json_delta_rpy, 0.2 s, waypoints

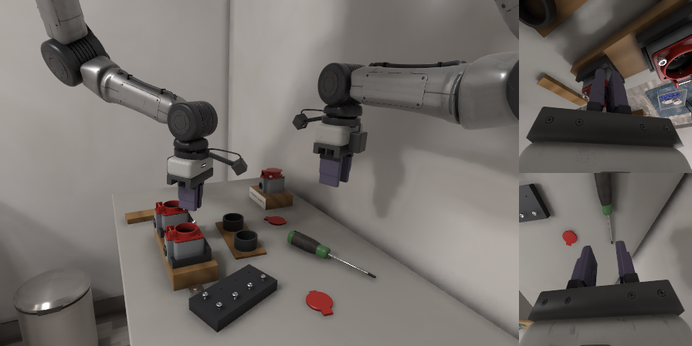R 260 -222 184, 0 0 -100, 94 -34 0, 30. L 197 61 104, 0 6 -100, -100 0 0, 8. Base. Camera -353 -271 372, 91 30 -30, 33 -94 4

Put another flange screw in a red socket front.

{"right": {"position": {"x": 0.1, "y": 0.2, "z": 0.1}}, "left": {"position": {"x": -2.0, "y": -0.4, "z": 0.0}, "grip": 0.00}, "base": {"forward": -0.1, "left": -0.2, "turn_left": 0.0}}
